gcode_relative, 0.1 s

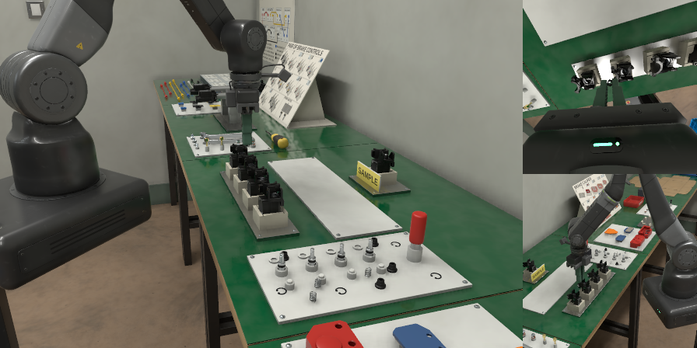R 432 -174 116, 0 -1 -100, -78 -63 0, 9. Base. Camera -393 -738 406, 79 50 -35, 54 -84 0

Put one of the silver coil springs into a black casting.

G91 G1 X9.7 Y12.0 Z-3.3 A0.0 B0.0 C0.0 S6.0
